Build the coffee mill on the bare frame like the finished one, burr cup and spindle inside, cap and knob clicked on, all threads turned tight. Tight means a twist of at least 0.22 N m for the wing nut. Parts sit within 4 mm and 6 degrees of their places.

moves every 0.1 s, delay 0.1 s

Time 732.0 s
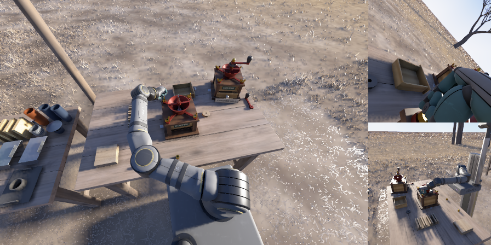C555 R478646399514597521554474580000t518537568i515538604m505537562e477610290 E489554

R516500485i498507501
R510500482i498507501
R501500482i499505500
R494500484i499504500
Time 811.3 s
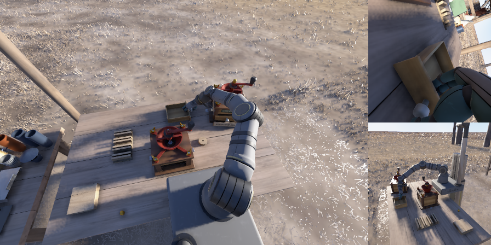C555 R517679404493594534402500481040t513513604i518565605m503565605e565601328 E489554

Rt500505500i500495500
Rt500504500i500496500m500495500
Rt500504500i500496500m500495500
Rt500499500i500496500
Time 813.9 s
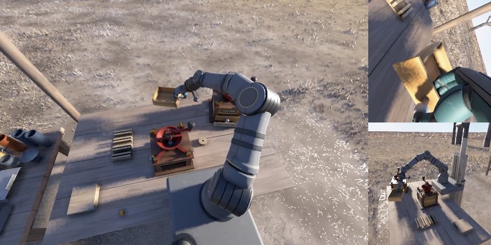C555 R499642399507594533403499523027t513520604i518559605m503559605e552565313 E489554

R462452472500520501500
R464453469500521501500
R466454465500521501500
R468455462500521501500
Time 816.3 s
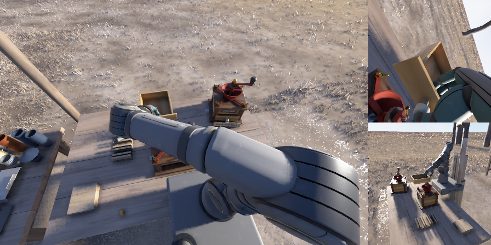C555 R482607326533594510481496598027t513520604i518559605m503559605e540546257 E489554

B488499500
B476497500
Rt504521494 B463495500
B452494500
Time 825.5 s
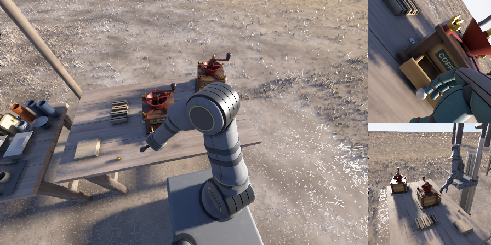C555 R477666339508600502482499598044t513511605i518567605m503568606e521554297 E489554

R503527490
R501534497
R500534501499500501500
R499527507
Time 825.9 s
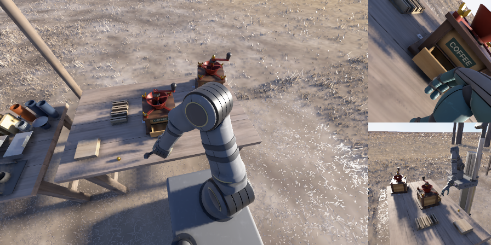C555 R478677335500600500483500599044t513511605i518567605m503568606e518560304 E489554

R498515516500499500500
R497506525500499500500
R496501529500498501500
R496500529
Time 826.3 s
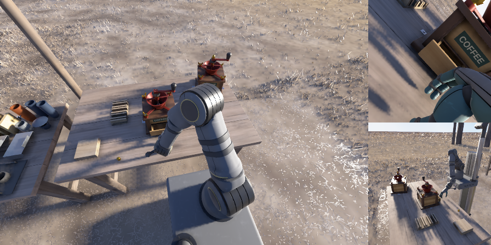C555 R477681341500600500482500598044t513511605i518567605m503568606e517563309 E489554

R496499525
R497499518
R499499510
hold
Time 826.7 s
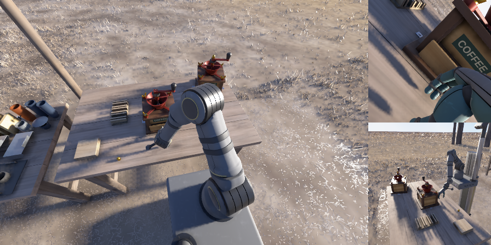C555 R476682349500600500481500598044t513511605i518567605m503567606e518565311 E489554

Rm501501499
Rm501502499
hold
R501496498t500505500i500495500m500497500
R501490492
R497484487t499505500i500495500
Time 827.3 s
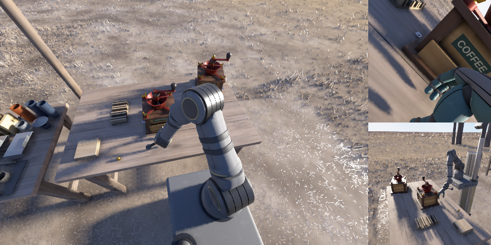C555 R476681349499600500481500598039t513513605i518565606m504564605e518564310 E489554

R487481485501500500500t500512498i499492499m500496500
R473481484t500501500i500499500m500500501
R458483481t500499500
R447486478501500500500m500501500
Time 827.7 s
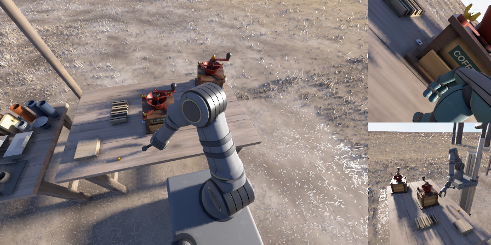C555 R472675344499600501481499598027t513521604i517559605m504561605e517561306 E489554

R442490475t500498500
R441493475501499500500
R441496475
R441497475501500501500
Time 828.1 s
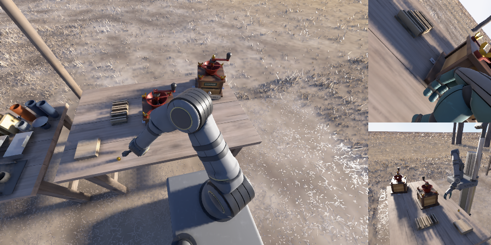C555 R452671336500600502481498598032t513517604i518562605m504561605e509564304 E489554

R441500475502500501500e467528498
R442502475
R444506477
R454510481501500501500
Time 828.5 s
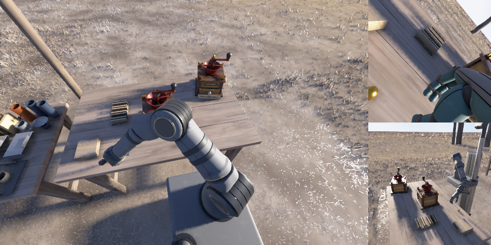C555 R431671328500600504481496598032t513517604i518562605m504562605e498573303 E489554

R470515487
R485514494
hold
hold
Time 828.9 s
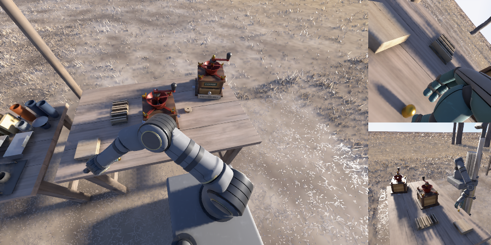C555 R418676322499600505481495598032t513517604i518562605m504562605e489584300 E489554

hold
hold
R500507500t500504500i500497500m500499500
R500515499t501517496i499488497m500495498
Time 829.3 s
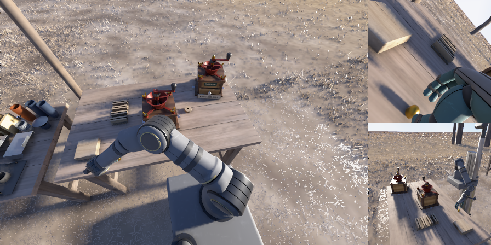C555 R417677322499600505481495598032t513517604i518561605m504561605e488584300 E489554

R500519499t500505500i500496500m500499500
R501517499t501517495i499489497m500493498
R501510500t499493502i500505501m500501501
R501505500t499492502m500501501
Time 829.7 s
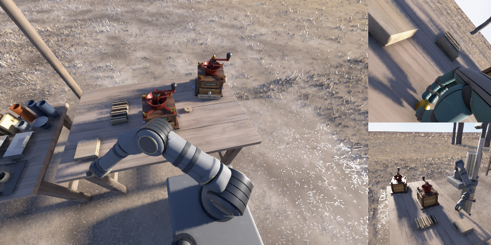C555 R417683322499600505481495598014t513529602i517553604m504556604e486588300 E489554

Rt499488502i501507501
Rt500495501i500503501
Rt500497500
Rt500503500i500498500m500497500
Rt500505500i500494500m500495500
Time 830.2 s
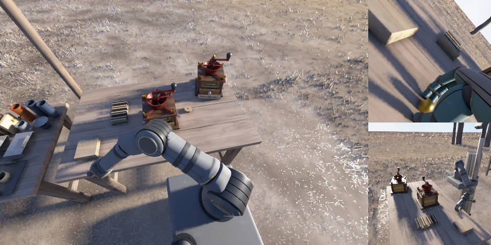C555 R417683322499600505481495598027t512520604i517560606m504559605e486588300 E489554

Ri500494500
Rt500505500i500494500m500495500
Rt500504500i500494500m500495500
Rt500505500i500494500m500495500
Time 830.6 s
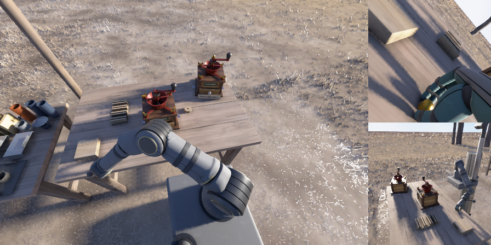C555 R417683322499600505481495598017t512524605i517554606m504554605e486588300 E489554

Rt500505500i500494500m500495500
Rt500501500i500494500m500500499
Rt500504499i500497499m500499499
Rt501508498i500496498m500497499
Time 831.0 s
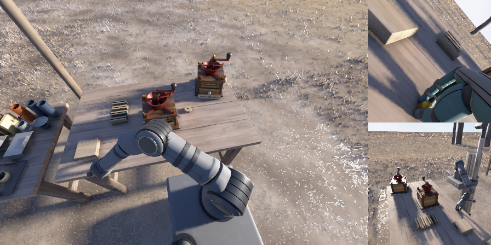C555 R417683322499600505481495598011t512526605i518548606m504551606e486588300 E489554

Rt501512496i500494497m500496499
Rt501513496m500495498
R501499501t501511497m500496499
R501493501t501507498i499496499
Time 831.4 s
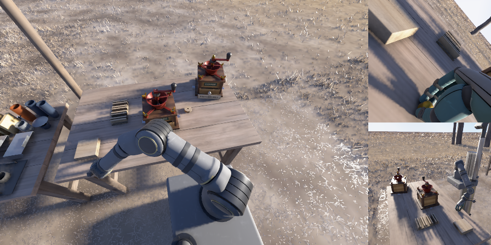C555 R417683322499600505481495598009t513528604i518547605m503551606e486588300 E489554

R501487501m500496498
R500487501
Rt500507498
hold
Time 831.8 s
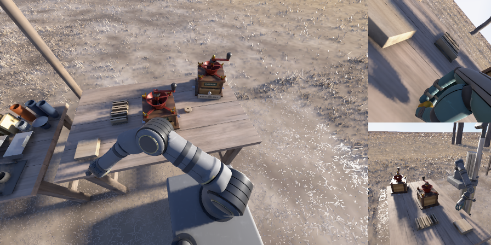C555 R417680322499600505481495598008t513528604i518547605m503551605e487586300 E489554

R501499500
hold
hold
R501503500
R501506501
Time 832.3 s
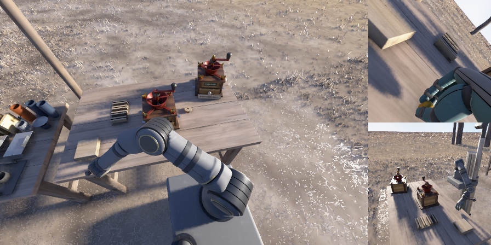C555 R417680322499600505481495598008t513528604i518547605m503551605e487586300 E489554

R501509501
R501509501
R501506500
hold
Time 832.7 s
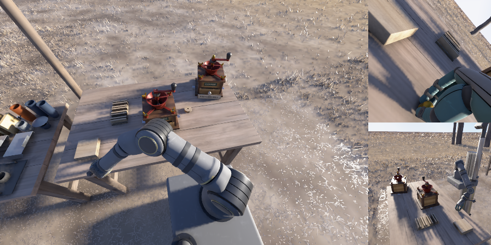C555 R417683322499600505481495598008t513528604i518547605m503551605e486588300 E489554

R500500500
hold
Rt499507498
hold
hold
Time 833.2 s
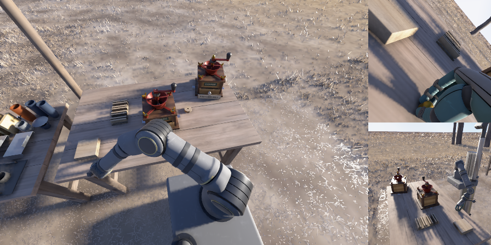C555 R417684322499600505481495598008t513528604i518547605m503551605e486588300 E489554

Rt499503499i500498499m501498499
Rt501500500i500501500m500499500
Rt500499500m500501500
Rt500498500i500502500m500502500
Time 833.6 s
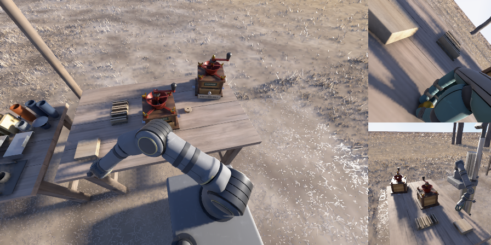C555 R417683322499600505481495598010t513527604i518547605m503552606e486588300 E489554

Rt500498500i500502500m500502500
Rt500497500i500503500m500503500
Rt500490500i500511500m500508500
Rt500489500m500506500
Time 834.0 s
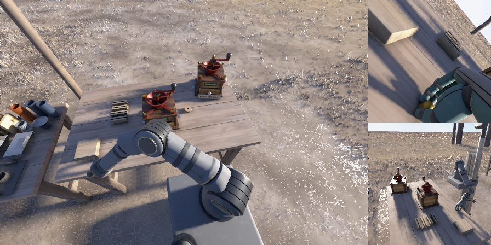C555 R417684322499600505481495598014t513526604i518550605m503555606e486588300 E489554

Rt500489500
Rt500492500
hold
Rm501500500
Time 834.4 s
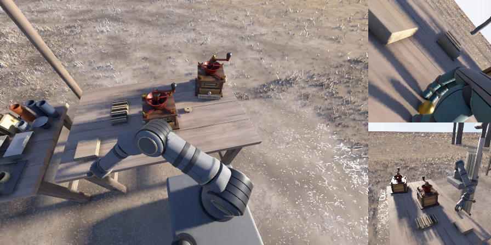C555 R417683322499600505481495598031t513516604i518559605m503560606e486588300 E489554

Rt500498500
Rt500499501
Rt500500501
Rt500501501
Rt500501500
Rt500502500
R502501501
R505500503t500503500
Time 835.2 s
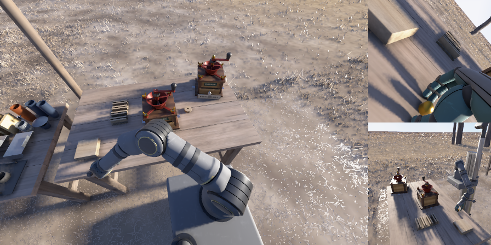C555 R417683322499600504481495598032t513515605i518560605m504560606e486588300 E489554

R506500503
R505500503
Rt500502500
hold
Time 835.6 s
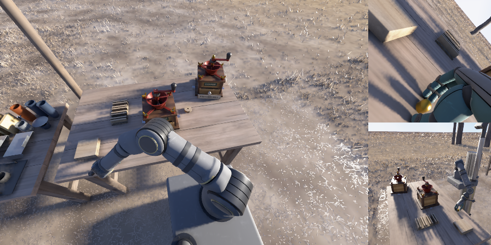C555 R419683322499600505481495598030t513517605i518560605m504560606e487587300 E489554

Rt499502499
hold
Rt499506500i500495500m500494500
Rt500504500
Rt500504501i500494500m500494500
Rt500505500i500494500m500494500
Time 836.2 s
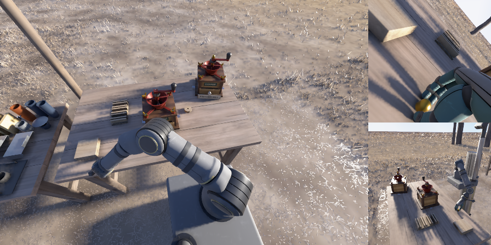C555 R419683322499600505481495598021t513522605i518556606m504555606e487587300 E489554

Ri500494500m500494500
Rt500506500i500494500m500494500
Rt500504500m500494500
Rt500502499i500498499m500498499
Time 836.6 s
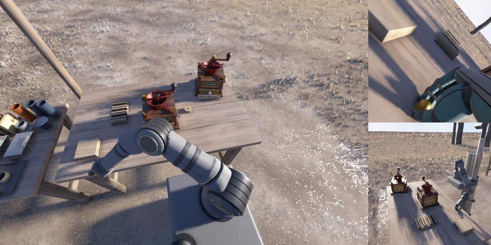C555 R419683322499600505481495598013t513524605i518550606m504549606e487587300 E489554

Rt500507498i499496498m500498498
Rt501511497i499493498m500498498
Rt501514496i499492497m500497498
hold
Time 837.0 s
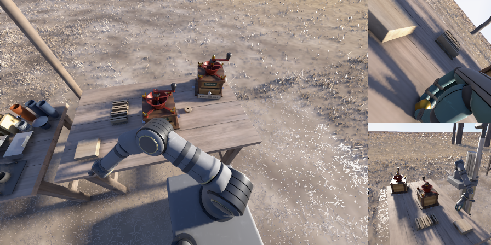C555 R419683322499600505481495598011t513525605i518550606m504548605e487587300 E489554

R501497501i500491497m500496499
R501490501
R501487501
R501490500t501509498i499493498m500497499
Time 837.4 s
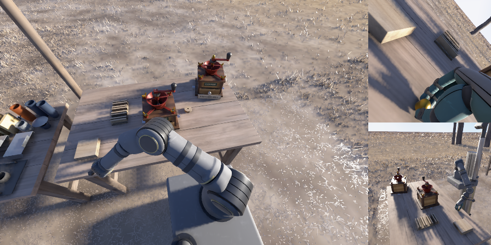C555 R419682322499600505481495598010t513526605i518549606m504548606e487586300 E489554

hold
hold
hold
R502481502e507491504
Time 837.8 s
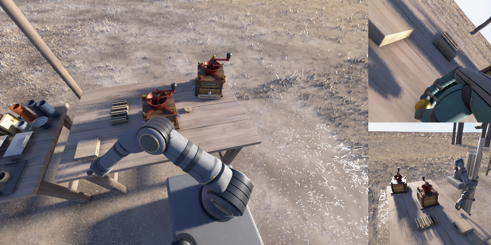C555 R419680322499600505481495598011t513525605i518550606m503547606e488585300 E489554

R503462504
R507445510
R512440516499500500500
R517440523
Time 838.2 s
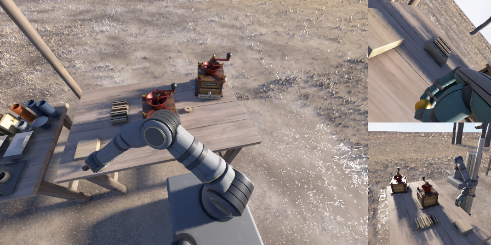C555 R420667324499600505481495598011t513525605i518550606m503547606e492579301 E489554

R521442529499500500500
R525446534t500511497i500492497
R528450538499500500500t501512496m500497498
R530454541t501513496i499491497
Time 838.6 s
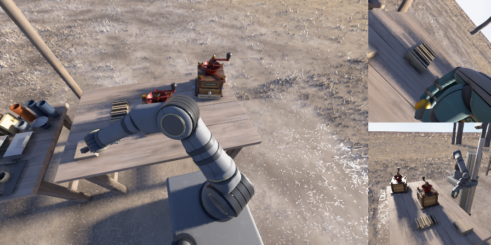C555 R427647334498600504481496598010t512525605i518549606m503547606e504566301 E489554

R532457544499500500500e535482502
R533460546t501509498i499493498
R535462547499500500500m501498500
R535465548
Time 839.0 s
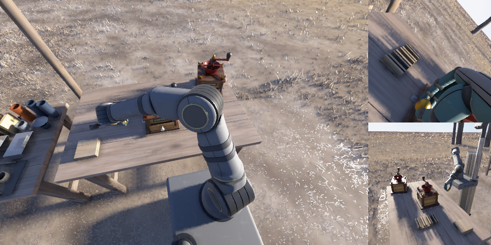C555 R438632349498600503481497598010t512526605i518550606m503547605e516559301 E489554

R536467549t501510497i499492497m500498499
R537470551t501509497i499493497
R537472551499500501500
R538475552
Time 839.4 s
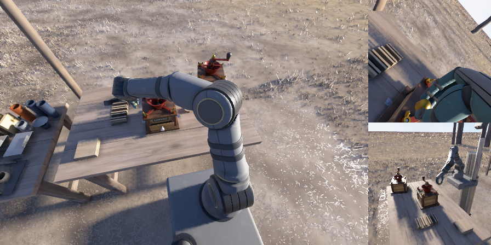C555 R453620369498600502481498598011t512525604i518549606m503547605e526556302 E489554

R538479552t501509498
R538485551
R535492547500500500500e514512520
R526503535e510511518
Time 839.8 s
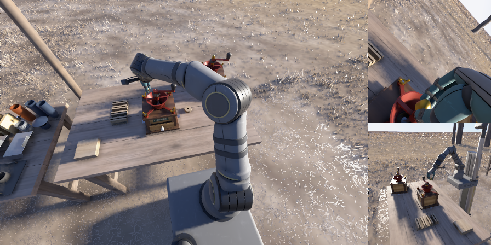C555 R466614386497600501481499598011t512525605i518549605m503547605e532558307 E489554

R516511521
R506510508
R502505502
hold
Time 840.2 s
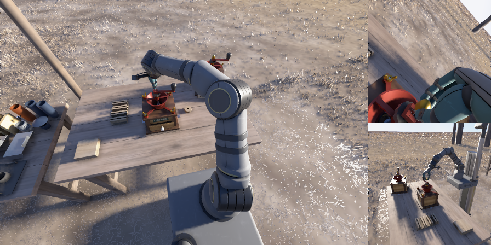C555 R470617392497600500481499598011t512525605i518549605m503547605e533560310 E489554

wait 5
R500500500
hold
hold
hold
R502502499498500501500
R503504498497500501500
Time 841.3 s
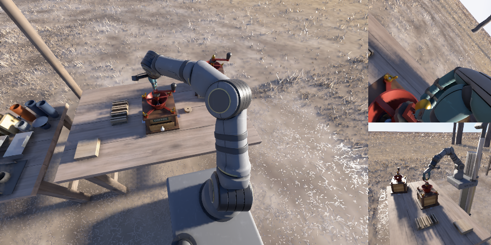C555 R469617391497600501481499598011t512525605i518549605m503547605e533560311 E489554

R503508498497500501500
R502511499
R501509500
Rt500510497
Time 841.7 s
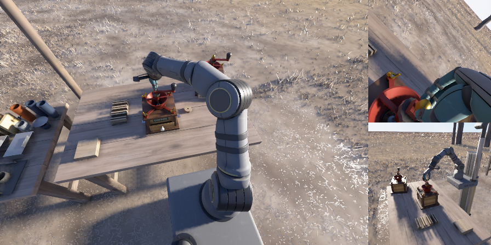C555 R470620391496600498481501598010t512525605i518549605m503547605e534561311 E489554

Rt500512497i500493498
Ri500492498
Rt501513496
Rt502513496i499491497
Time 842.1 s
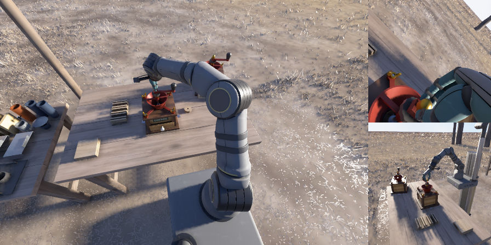C555 R470620391496600498481501598010t511526605i518549606m503547605e534561311 E489554

hold
hold
hold
hold
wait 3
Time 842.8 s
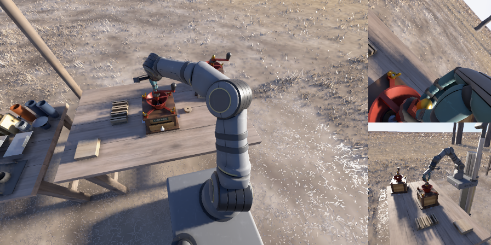C555 R470620391496600498481501598010t511526604i518549606m503547605e534561311 E489554

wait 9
Rt503512496m501499500
hold
hold
hold
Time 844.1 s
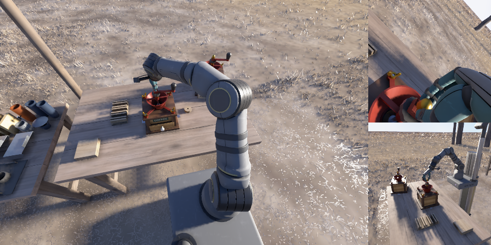C555 R470620391496600498481501598010t512526604i518549606m504548605e534561311 E489554

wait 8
Rt504513497
hold
R501502501
R501496501
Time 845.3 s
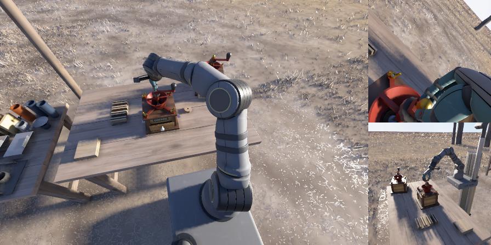C555 R470620391496600498481501598010t513526605i518549606m504548605e534561311 E489554

R501491501
R500490500
R500493500t501512497i499489496
hold
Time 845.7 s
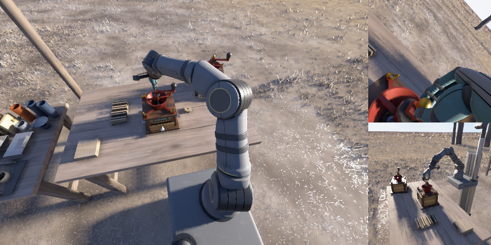C555 R470618391496600498481502598010t514526605i518550606m504548606e534561311 E489554

hold
hold
R502501501497500502500
R503502502495500504500
R503503502494500505500
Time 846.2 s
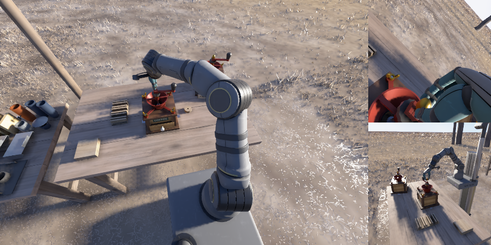C555 R470618391495600496481503598010t513526605i517550606m504548606e534561312 E489554

R502504502494500504500
R502507501
R501510501
R501508500
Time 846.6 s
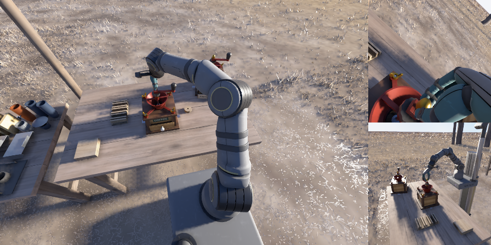C555 R470620391491599490481508598010t513526605i517550606m504548606e535563313 E489554

hold
hold
R501500500
hold
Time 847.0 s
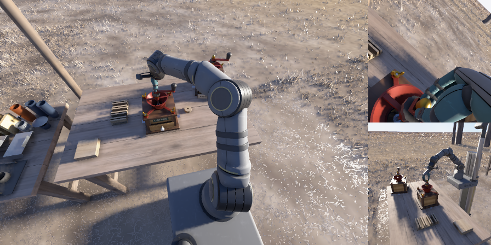C555 R470621391491599490481508598010t513526605i517550606m504548606e535563314 E489554

Rt500512496
hold
hold
hold
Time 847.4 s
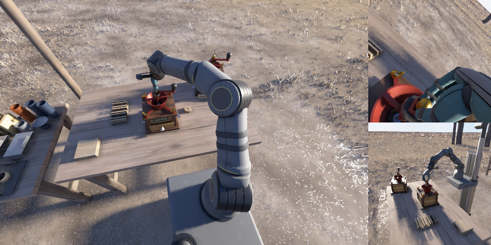C555 R470621391491599490481508598010t512526605i517550606m504548606e535563314 E489554

hold
hold
hold
hold
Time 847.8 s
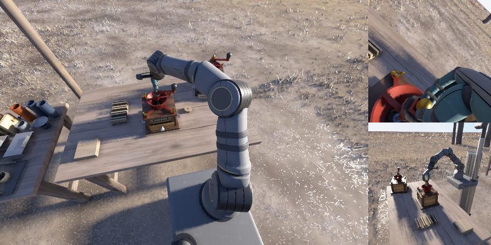C555 R470621391491599490481508598010t512526604i517550606m504548606e535563314 E489554

hold
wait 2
Rt502510497i500491496
Rt501504499i500496499m500499500
Rt500499500i500501500m500501500
